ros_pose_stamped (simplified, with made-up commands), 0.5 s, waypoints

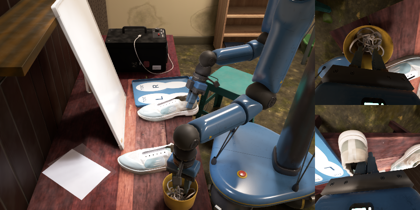R 382 70 66, 23 38 -90, -58 79 18, 9. L 319 509 56, 0 0 -100, 98 -20 0, 30. Base. Camera 239 1090 825, 22 -77 -60, -96 -28 1
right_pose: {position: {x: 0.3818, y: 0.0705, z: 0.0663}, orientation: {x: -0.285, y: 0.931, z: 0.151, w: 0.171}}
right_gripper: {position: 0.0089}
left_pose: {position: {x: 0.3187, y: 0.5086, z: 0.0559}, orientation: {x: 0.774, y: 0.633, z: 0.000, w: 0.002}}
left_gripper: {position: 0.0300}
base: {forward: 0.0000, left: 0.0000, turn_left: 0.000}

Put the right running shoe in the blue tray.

right_pose: {position: {x: 0.3818, y: 0.0705, z: 0.0983}, orientation: {x: -0.288, y: 0.929, z: 0.151, w: 0.173}}
right_gripper: {position: 0.0000}
left_pose: {position: {x: 0.3187, y: 0.5086, z: 0.1319}, orientation: {x: 0.775, y: 0.632, z: 0.002, w: 0.001}}
base: {forward: 0.0000, left: 0.0001, turn_left: 0.000}
